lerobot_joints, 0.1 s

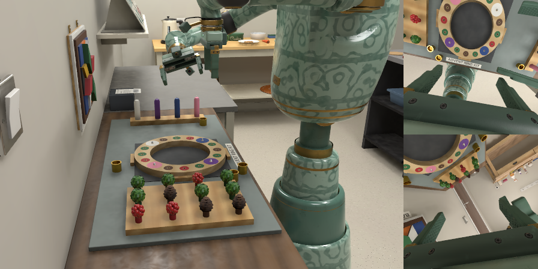R joints 48 51 -65 97 -64 56 102, 428 -100 267, 0 94 -35, -95 11 30, 110. L joints 94 7 -97 104 120 -99 127, 347 -35 296, 0 0 -100, 0 -100 0, 110. Torso joints 456. Base. Camera 564 1165 557, -14 -92 -36, -99 16 0
{"right_j1.pos": 48.0, "right_j2.pos": 50.6, "right_j3.pos": -65.0, "right_j4.pos": 97.1, "right_j5.pos": -63.6, "right_j6.pos": 55.9, "right_j7.pos": 102.1, "right_grip.pos": 100, "left_j1.pos": 94.0, "left_j2.pos": 7.3, "left_j3.pos": -97.3, "left_j4.pos": 103.8, "left_j5.pos": 120.2, "left_j6.pos": -99.5, "left_j7.pos": 127.1, "left_grip.pos": 100, "t1.pos": 456.5, "forward.pos": 0.0, "left.pos": 0.0, "turn_left.pos": 0.0}

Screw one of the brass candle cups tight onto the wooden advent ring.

{"right_j1.pos": 54.1, "right_j2.pos": 52.2, "right_j3.pos": -70.7, "right_j4.pos": 100.7, "right_j5.pos": -80.7, "right_j6.pos": 52.7, "right_j7.pos": 106.3, "right_grip.pos": 100, "left_j1.pos": 94.0, "left_j2.pos": 7.3, "left_j3.pos": -97.3, "left_j4.pos": 103.9, "left_j5.pos": 120.2, "left_j6.pos": -99.5, "left_j7.pos": 127.1, "left_grip.pos": 100, "t1.pos": 456.4, "forward.pos": -0.1, "left.pos": -0.1, "turn_left.pos": 0.0}
